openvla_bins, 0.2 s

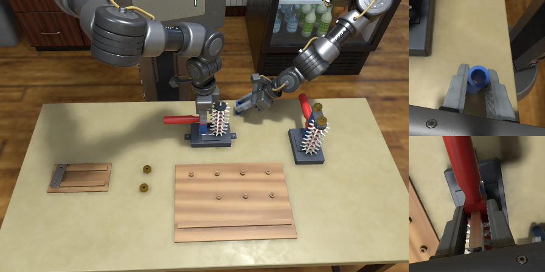R -4 -63 1055, -1 60 80, -4 -80 60, 25. L 123 -107 1179, -71 33 62, 16 -78 60, 21. Base. Camera 1672, 2 -60 -80

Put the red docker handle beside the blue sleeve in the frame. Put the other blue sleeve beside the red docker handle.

128 128 128 129 127 128 89 128 128 128 128 128 128 0 128 128 128
